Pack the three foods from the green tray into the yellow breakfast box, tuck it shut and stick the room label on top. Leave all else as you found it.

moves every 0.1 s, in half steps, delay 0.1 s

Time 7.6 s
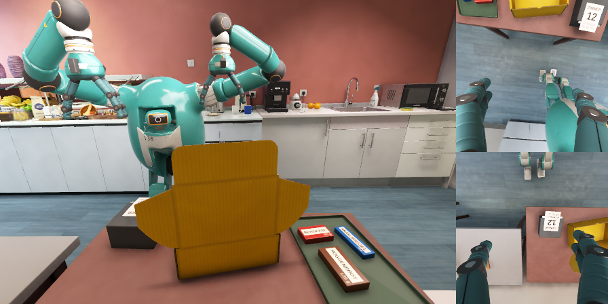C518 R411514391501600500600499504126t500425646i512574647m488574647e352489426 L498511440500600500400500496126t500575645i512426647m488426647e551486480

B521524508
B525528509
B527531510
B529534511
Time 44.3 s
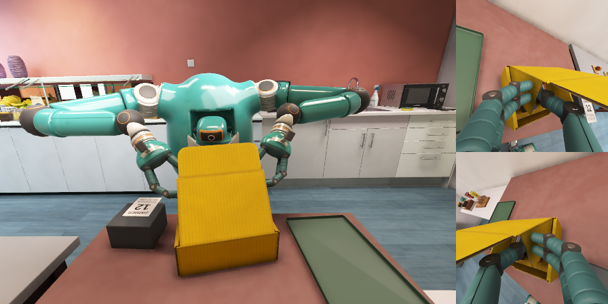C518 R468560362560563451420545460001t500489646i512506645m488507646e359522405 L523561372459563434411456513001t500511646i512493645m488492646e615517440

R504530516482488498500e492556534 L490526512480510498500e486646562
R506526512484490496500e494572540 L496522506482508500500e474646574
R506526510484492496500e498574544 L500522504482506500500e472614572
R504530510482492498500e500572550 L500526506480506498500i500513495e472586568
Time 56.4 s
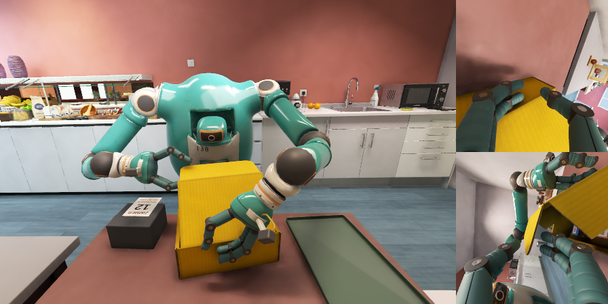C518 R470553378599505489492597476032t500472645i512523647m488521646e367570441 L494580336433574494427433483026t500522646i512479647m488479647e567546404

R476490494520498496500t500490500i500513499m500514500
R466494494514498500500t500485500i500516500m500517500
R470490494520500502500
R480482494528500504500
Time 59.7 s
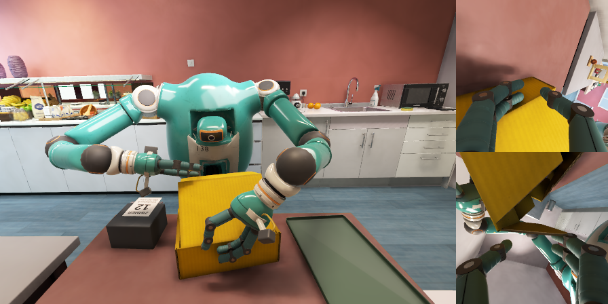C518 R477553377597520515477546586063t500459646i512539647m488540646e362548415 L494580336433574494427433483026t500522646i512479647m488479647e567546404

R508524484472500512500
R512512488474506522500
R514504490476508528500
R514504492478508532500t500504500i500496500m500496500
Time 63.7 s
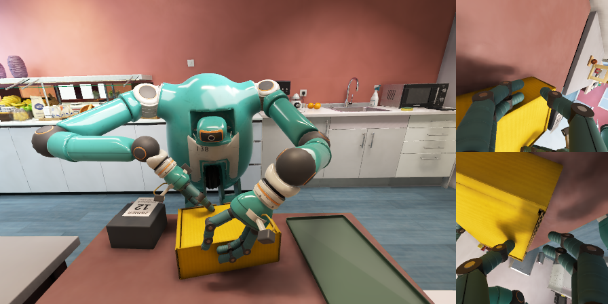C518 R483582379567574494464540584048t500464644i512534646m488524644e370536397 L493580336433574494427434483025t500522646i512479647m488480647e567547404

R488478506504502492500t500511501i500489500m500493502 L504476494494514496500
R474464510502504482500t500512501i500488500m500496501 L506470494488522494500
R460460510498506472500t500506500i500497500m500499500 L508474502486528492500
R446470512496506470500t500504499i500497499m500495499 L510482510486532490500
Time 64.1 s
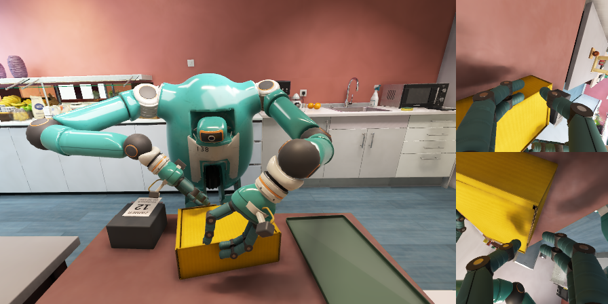C518 R479576380574567493469542585030t500475646i512523647m488520647e365531400 L495576335435576498424435497024t500521646i512480647m488480646e567543402

R438476514494506468500t500504500i500496500m500498500 L512484512484532490500
R442482514492508472500t500502500i500498500m500498500 L510488512486530492500
R450488510490508478500t500505499i500496499m500497499e460468570 L508490512488526492500e498492498
R456490512490508480500t500501500i500499500m500499500 L508492512490520492500
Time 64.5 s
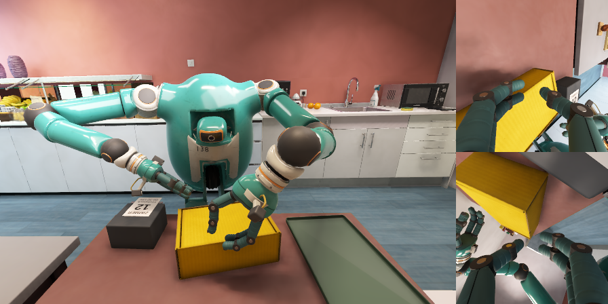C518 R467571383586550486484552584024t500478645i512520646m488518647e351520417 L497572338441580504422441521024t500521646i512480647m488480646e567539400

R458494512490508482500t500504499i500497499m500497499 L508494512490520494500
R460494514490506486500t500499500i500501500m500501500e476526580 L508494512492520496500
R462496516488506488500t500503500i500498500m500499500e480532584 L506494510492518496500
R462496518488508488500t500500501i500501500m500501500e484534590 L508496510492516494500
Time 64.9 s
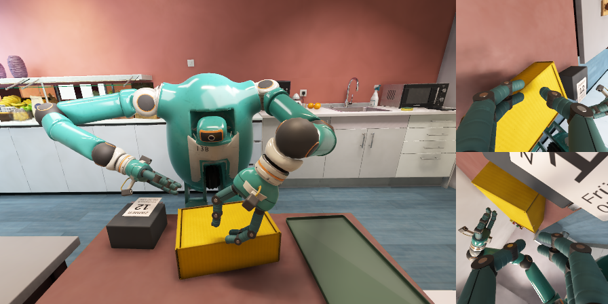C518 R457569385590538478495559580020t500481645i512519646m488516646e345521433 L499571341445583506424447537024t500521646i512480647m488480646e567537400

R460496524486510488500t500503499i500498500m500498500e489546608 L508496512490520494500
R454498530480512488500t500499501i500500501m500502501e497556634 L508494516488524492500
R450502536476516488500 L510496518488526492500
R448504542474520492500 L512494520486530492500
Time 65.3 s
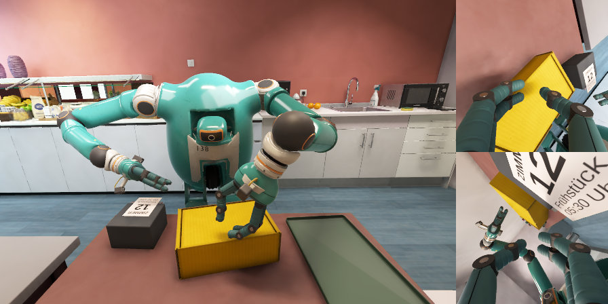C518 R448568390590527466507569572018t500482645i512518646m488516647e343531456 L501570344451587508428454553024t500521646i512480647m488480646e568536400

R452510546472524498500m500501500 L514496522484532490500
R462514546470524502500 L514494522484532490500
R470520542470526506500 L512496522484532490500
R480524536472526508500 L512496522484532490500
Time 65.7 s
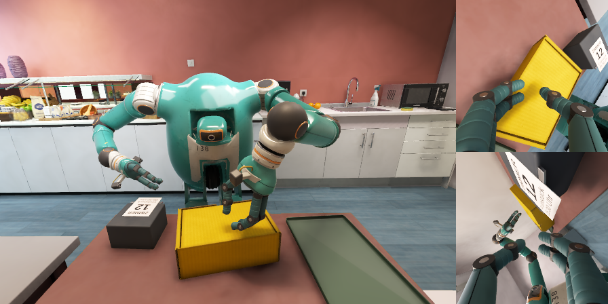C518 R437571400583517446519582554020t500481646i512518647m488518647e353541492 L504569349459591508441466573024t500521646i512480647m488480646e571534401

R488526532476526512500 L512496524486532490500
R494526526478528516500 L512496524486532492500
R498524520478528516500 L514496524484532492500
R502522514480528518500 L514496524484532490500
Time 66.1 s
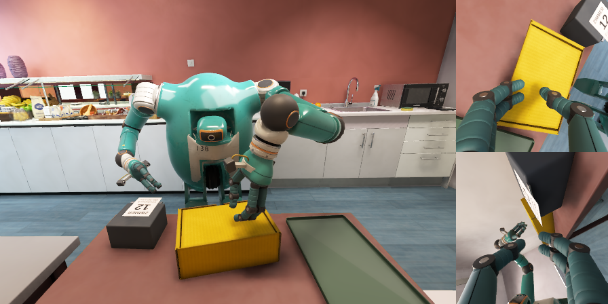C518 R434576406568513428519592534020t500481646i512518647m488518647e374547516 L506568354467594506459480589024t500521646i512480647m488480646e574532402

R504520510482528518500 L514496522484534490500
R506518506482528518500 L512496524486534490500
R506516502482530518500 L512496524486532490500
R506512494484530520500 L512496524484532490500e516500506
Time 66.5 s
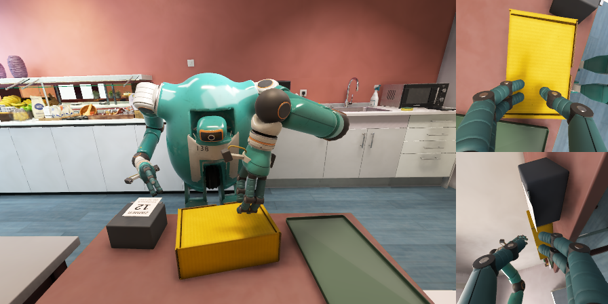C518 R435581408549509413511598517020t500481646i512518647m488518647e400550528 L509567359476597502481493598024t500521646i512480647m488480646e578530403

R506510488486528518500 L514498524484532490500
R504508480488526516500 L514498524484532490500
R502504478488520512500e570514488 L510494520486528492500
R500502486494510508500 L506498512494516496500
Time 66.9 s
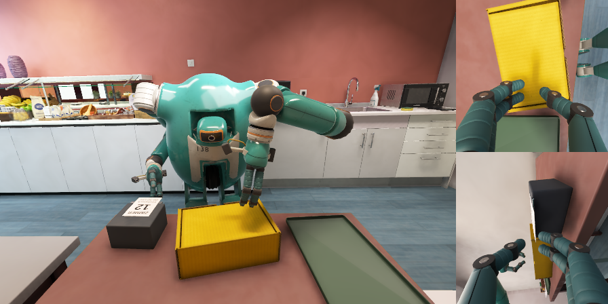C518 R436582405529505404501600505020t500481646i512518647m488518647e426553530 L512566364483598495505506600024t500521646i512480647m488480646e582529405

hold
R500498500500500500500
hold
hold
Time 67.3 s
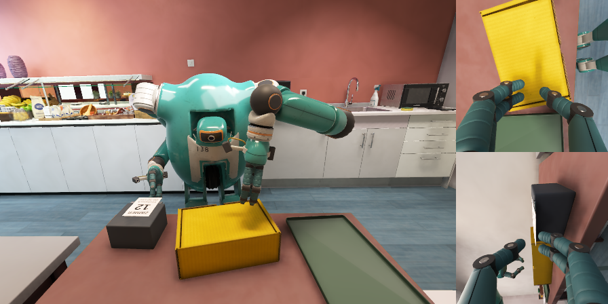C518 R435583403527504404499600503020t500481646i512518647m488518647e430554529 L513566365483598495510507599024t500521646i512480647m488480646e583529405

R490508486
R482514472
R490510466
R502504466
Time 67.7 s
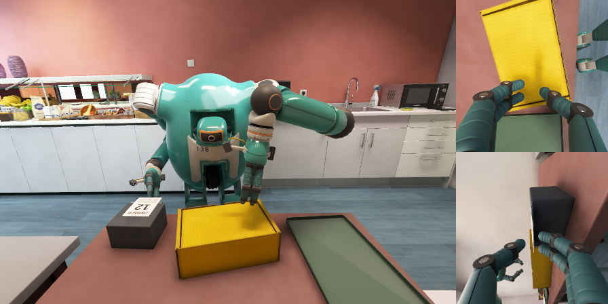C518 R433584400527503404499600503020t500481646i512518647m488518647e427557527 L513566365483598495509507599024t500521646i512480647m488480646e583529405

R504502478
hold
hold
Rt500506500i500495500m500495500
hold
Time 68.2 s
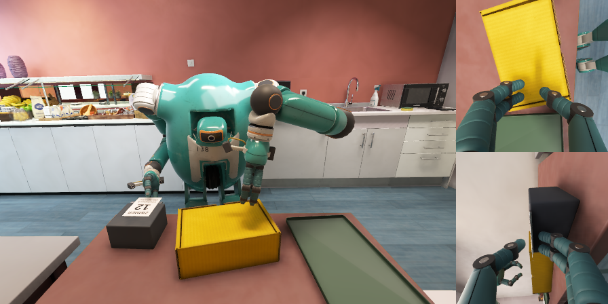C518 R434585396527504404499600503020t500481646i512518647m488518647e423561524 L513566365483598495509507599024t500521646i512480647m488480646e583529405

Rt500507500i500494500m500495500
R502500500t500507500i500494500m500494500
Rt500506500i500494500m500495500
Rt500506500i500494500m500494500
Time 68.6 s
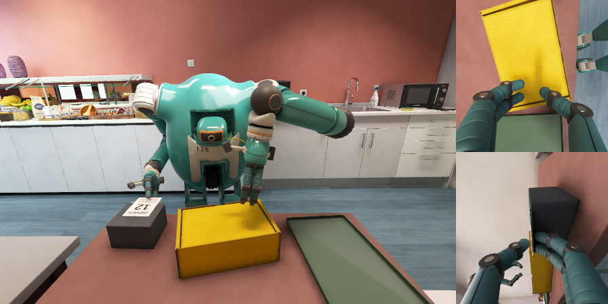C518 R434585396527504404499600503006t500489646i512512647m488512647e423561524 L513566365483598495509507599024t500521646i512480647m488480646e583529405

Ri500494500m500494500
Rt500504498i500498499m500498499
Rt500506496i500497498m500497498
Rt500509495i500495497m500495497
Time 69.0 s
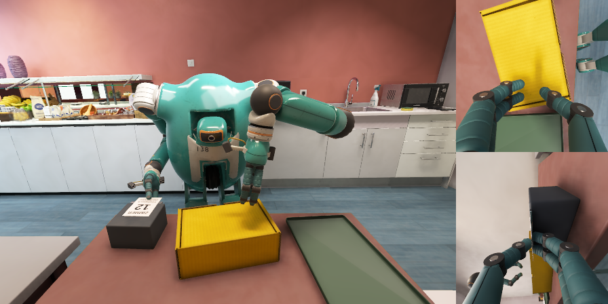C518 R434585396527504404499600503000t500492646i512507647m488507647e423561524 L513566365483598495509507599024t500521646i512480647m488480646e583529405

hold
R498498502t500509496m500494498
R500480512i500495498
R500460520500498500500
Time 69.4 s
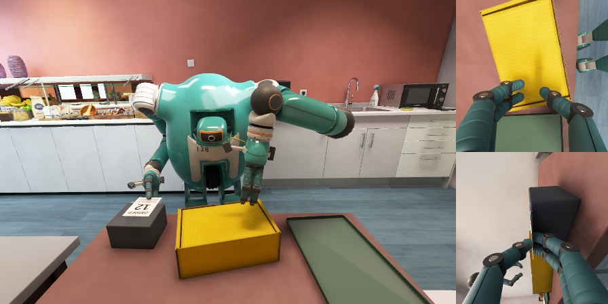C518 R434584396527504404499600503000t500494645i512507647m488507647e422561524 L513566365483598495509507599024t500521646i512480647m488480646e583529405

R502456524496490500500i500492497m500493497
R502466518494480498500
R502476508494470498500
R504482502492464498500
